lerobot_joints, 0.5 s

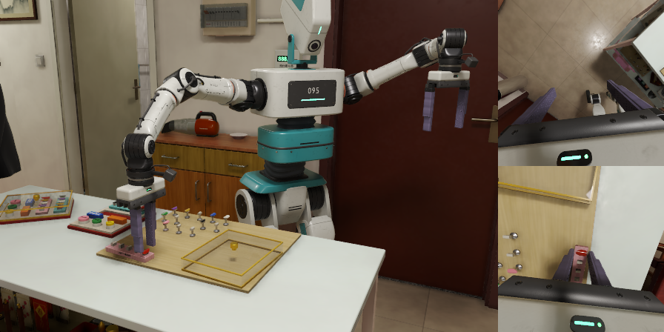R joints -65 121 6 46 149 -62 -73, 411 -684 51, 0 0 -100, 57 -82 0, 35. L joints 124 35 -111 76 -63 97 -143, 521 235 313, 0 0 -100, 0 -100 0, 128. Torso joints 359. Base. Camera 1497 -923 538, -87 43 -25, 44 90 0
{"right_j1.pos": -64.5, "right_j2.pos": 121.1, "right_j3.pos": 5.9, "right_j4.pos": 46.4, "right_j5.pos": 148.7, "right_j6.pos": -62.0, "right_j7.pos": -73.1, "right_grip.pos": 27, "left_j1.pos": 124.2, "left_j2.pos": 34.5, "left_j3.pos": -111.0, "left_j4.pos": 75.6, "left_j5.pos": -63.2, "left_j6.pos": 96.7, "left_j7.pos": -142.5, "left_grip.pos": 100, "t1.pos": 359.3, "forward.pos": 0.0, "left.pos": 0.0, "turn_left.pos": 0.0}

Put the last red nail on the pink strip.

{"right_j1.pos": -64.9, "right_j2.pos": 121.1, "right_j3.pos": 6.1, "right_j4.pos": 46.3, "right_j5.pos": 148.7, "right_j6.pos": -62.0, "right_j7.pos": -73.1, "right_grip.pos": 0, "left_j1.pos": 124.2, "left_j2.pos": 34.5, "left_j3.pos": -111.0, "left_j4.pos": 75.6, "left_j5.pos": -63.2, "left_j6.pos": 96.7, "left_j7.pos": -142.5, "left_grip.pos": 100, "t1.pos": 359.2, "forward.pos": 0.1, "left.pos": 0.0, "turn_left.pos": 0.0}
